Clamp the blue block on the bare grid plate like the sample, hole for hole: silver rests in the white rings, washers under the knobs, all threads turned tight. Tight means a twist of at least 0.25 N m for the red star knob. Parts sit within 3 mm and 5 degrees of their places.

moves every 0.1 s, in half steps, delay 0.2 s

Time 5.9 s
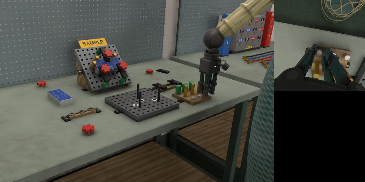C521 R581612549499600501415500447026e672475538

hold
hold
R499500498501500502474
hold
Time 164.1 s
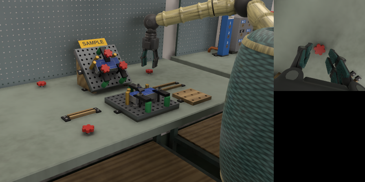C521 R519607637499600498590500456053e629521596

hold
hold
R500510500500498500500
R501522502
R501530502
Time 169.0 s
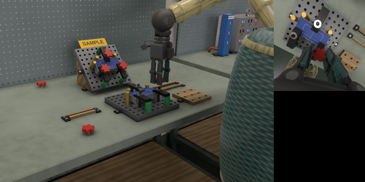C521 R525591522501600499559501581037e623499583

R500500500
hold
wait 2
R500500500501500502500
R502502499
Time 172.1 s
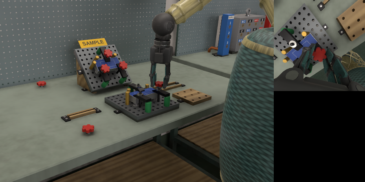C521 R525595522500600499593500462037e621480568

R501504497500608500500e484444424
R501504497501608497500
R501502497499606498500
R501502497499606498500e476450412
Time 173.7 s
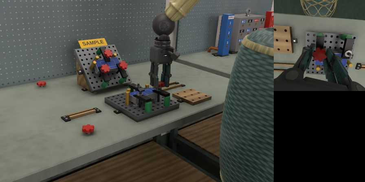C521 R525595522499600500407499464037e608450512

hold
hold
R499500498500500500500
hold
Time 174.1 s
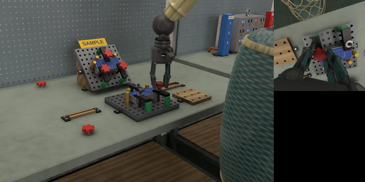C521 R525595522499600500401499489037e606449506

hold
hold
R500500500
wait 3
R501500497499456498516
R503502496499412498500
R504502498497398499500e531524598
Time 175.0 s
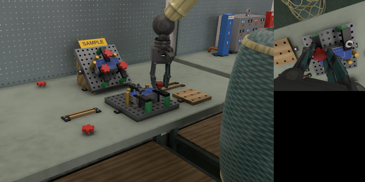C521 R525595522499600500401499489037e606449506

R500500500498398501500
R497500499500398500500e526534598
R497500499500396500500
R500502500500398500500
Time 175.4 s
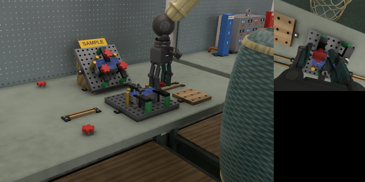C521 R525595522500600499431499427053e612453525

R500502500499398503500e523548591
R500500500498398501500
R501500502500398500500e517556585
R500500500500396500500
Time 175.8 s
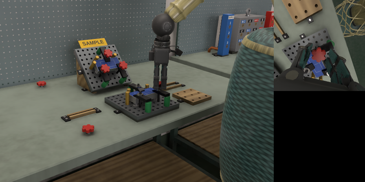C521 R525595521500600499504499400053e617463545

R499500498500396500500
R499500498500396500500e509558566
R500502500500398500500
R500502500500398500500e507558557
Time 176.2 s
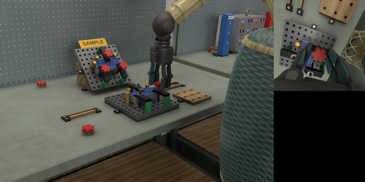C521 R525595522500600499566500425053e620474562

R500500500500404500460
R500498500500442500460
R499498498500488500460
R498500496500544500460e497480484
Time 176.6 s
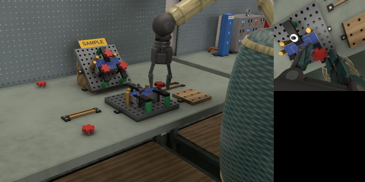C521 R525595522500600499600500501053e622487574

R500500496500588500490
R500500496500608500490
R500500496500612500490e494440439
R500500496500612500500
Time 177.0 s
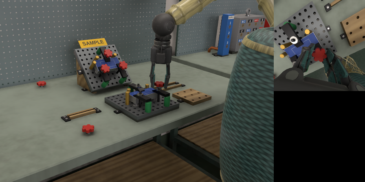C521 R525595522500600500597500477039e621483571

R500498496500612500500
R500498496500612500500e486440418
R500498496500614500500
R500498496499614498500
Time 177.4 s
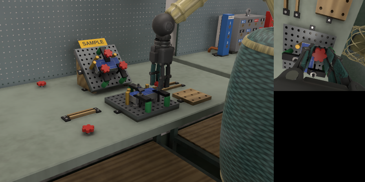C521 R525595522500600499549500413039e619470556

R500498496499612498500e476450405
R500498496499612498500
R500498496499612498500e473460400
R500498496499612498500
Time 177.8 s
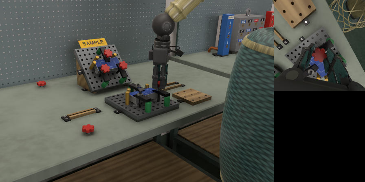C521 R525595522500600499467499406039e615458537

R500498496499612498500e470472399
R500498496502612499500
R500498496502614499500e467482396
R500498496501612497500
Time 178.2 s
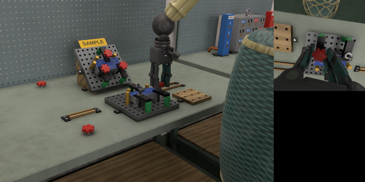C521 R525595522500600499408499460039e609451515

R503498496501606497500
R503498496501580497500
R503498496501550497500
R503498496501536497500
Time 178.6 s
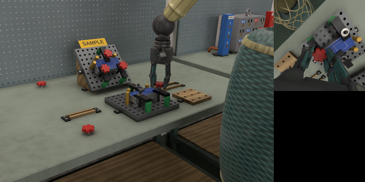C521 R525595522499600499409499541039e601448494

R503498496499534498500
R503498496499534498500
R505498496499534498500e491502476
R505496496499530498500e498502490
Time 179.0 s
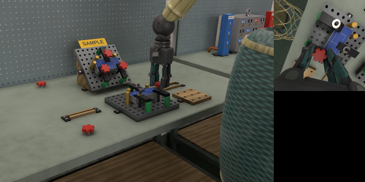C521 R525595522499600500426499567038e598448485

R505496496498520496500
hold
hold
R501498497500500500500
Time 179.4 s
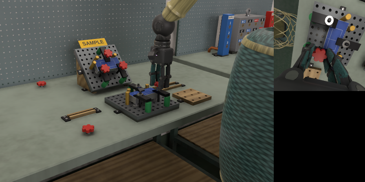C521 R525595522499600500440499580039e597449482

hold
hold
hold
R500500500
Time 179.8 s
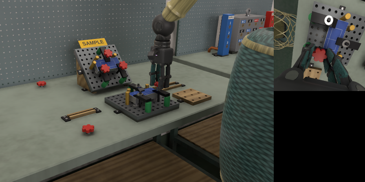C521 R525595522499600500441499581038e596449482

hold
hold
hold
R503498496499454498514
R503498496499408498500
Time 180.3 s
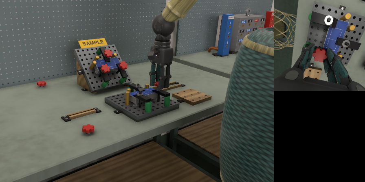C521 R525595522499600500441499581038e596449482

R504498498497390499500e541496602
R500498500498388501500
R498500501500390500500e538510604
R498500501500390500500
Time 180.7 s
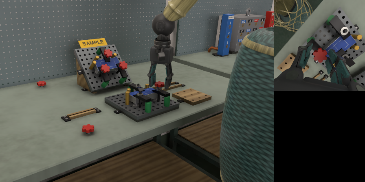C521 R525595522500600499404500528053e602448495

R500500500498390501500
R500500500498392501500
R500500500500392500500e528532602
R497500499501392502500
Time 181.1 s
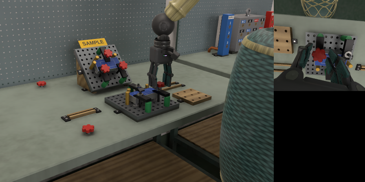C521 R525595522500600499415499447053e610451518

R498500501498392501500
R500500500500392500500e524552599
R500500500500390500500
R500500500500390500500
